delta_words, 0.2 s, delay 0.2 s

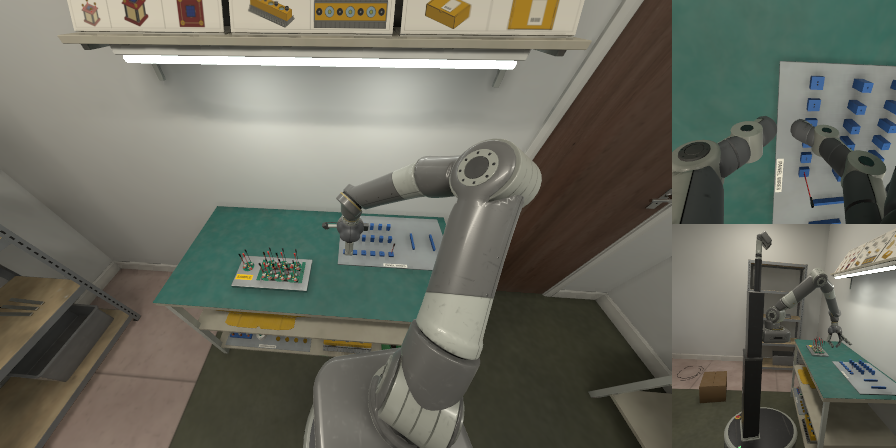R 53 728 584, 0 99 14, 7 -14 99, 13, tips 0 -19 175, 30 122 159, 0 17 178, -30 123 159. Base. Head -7 46. Camera 896, 0 72 70, 100 0 0

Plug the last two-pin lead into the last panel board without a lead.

R right 100 down 14 away 28 tipaway 1 open 1t500500500i500504496m500500500r500502498 B500500500
